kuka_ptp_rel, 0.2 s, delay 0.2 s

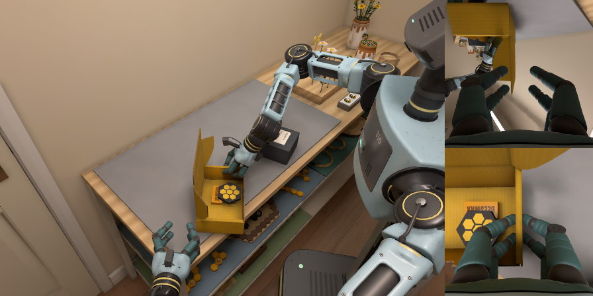R joints 82 42 -103 118 -133 69 -10, 480 -102 56, 47 6 -88, 13 -99 0, 2, tips 19 -9 130, 19 10 130, -19 10 131, -19 -9 131. L joints 58 52 -68 60 -22 76 -12, 559 217 159, 11 -98 -17, 99 11 1, 34, tips 18 25 131, 19 -25 131, -19 -25 131, -19 25 131. Torso joints 678. Base. Camera 381 615 846, 13 -72 -69, -98 -18 0

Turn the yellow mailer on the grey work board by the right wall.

R: PTP_REL {A1 -0.14, A2 -0.21, A3 0.11, A4 -0.05, A5 -0.02, A6 0.72, A7 0.98}
R: GRIP(0.0)
L: GRIP(33.9)
